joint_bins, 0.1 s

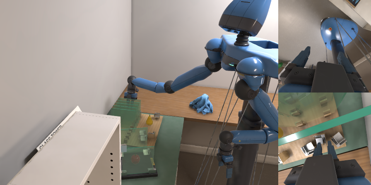R joints 36 46 49 12 -96 -96, 592 -531 80, 10 18 -98, 88 -48 0, 22. L joints 1 -50 143 0 -100 0, 118 216 33, -12 0 -99, 0 -100 0, 94. Torso joints 701. Base. Camera 790 1392 1060, -13 -91 -40, -99 13 2

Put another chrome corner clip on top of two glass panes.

127 128 123 128 133 128 59 128 128 128 128 128 128 255 128 128 128 128
